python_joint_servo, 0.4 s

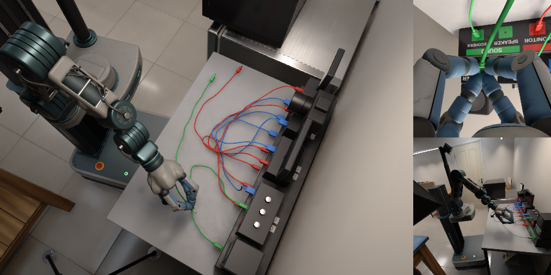R joints 97 -87 15 129 15 -14 -30, 511 -333 147, 69 -38 -62, 72 42 55, 6, tips 0 -17 155, 16 0 156, 0 8 152, -8 0 152. Torso joints 559. Base. Camera 588 -470 1035, -9 37 -93, 96 27 2
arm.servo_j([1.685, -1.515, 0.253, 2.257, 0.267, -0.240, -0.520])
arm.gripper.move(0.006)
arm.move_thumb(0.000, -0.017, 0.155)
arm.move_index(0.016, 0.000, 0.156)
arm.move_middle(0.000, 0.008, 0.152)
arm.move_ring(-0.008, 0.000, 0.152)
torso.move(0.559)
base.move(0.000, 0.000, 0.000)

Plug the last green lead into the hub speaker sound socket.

arm.servo_j([1.667, -1.300, 0.510, 2.044, -0.112, -0.317, -0.905])
arm.gripper.move(0.000)
arm.move_thumb(0.000, 0.013, 0.134)
arm.move_index(-0.028, 0.000, 0.115)
arm.move_middle(0.000, -0.026, 0.119)
arm.move_ring(0.026, 0.000, 0.119)
